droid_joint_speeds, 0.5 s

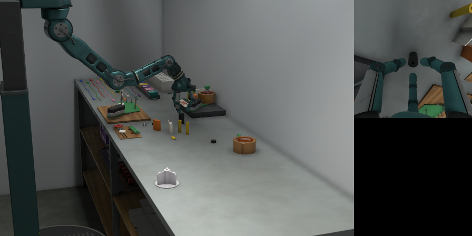R joints -8 40 70 -12 -72 -163, 649 57 874, 0 0 -100, -99 17 0, 38, tips 0 -27 153, 24 14 152, -24 14 152. Torso joints 652. Base. Camera -117 -2298 1526, 29 92 -27, 95 -30 0

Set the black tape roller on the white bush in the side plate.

[0.00, -0.04, -0.13, -0.01, 0.16, 0.04, 0.74, 0.000, 0.000, 0.000, 0.000, 0.000, 0.000, 0.000, 0.000, 0.000, 0.000, 0.000, 0.000, 0.000]
